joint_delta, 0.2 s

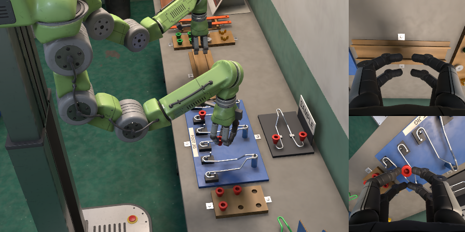R joints -10 -2 41 76 116 152 72, 496 -127 128, 0 -1 -100, 58 81 -1, 18, tips 18 -17 146, 18 17 146, -18 7 142, -18 -7 142. L joints 29 14 26 69 126 140 6, 498 429 108, 0 0 -100, 1 100 0, 16, tips 19 16 130, 18 -16 131, -18 -16 131, -18 16 131. Torso joints 779. Base. Camera 261 -1222 1179, 5 76 -65, 99 -11 -4

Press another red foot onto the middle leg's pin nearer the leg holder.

R434516477509499506562485t500508497i500488496m500498499r500501499 Lt500501500i500500500m500500500r500500500 B500500500
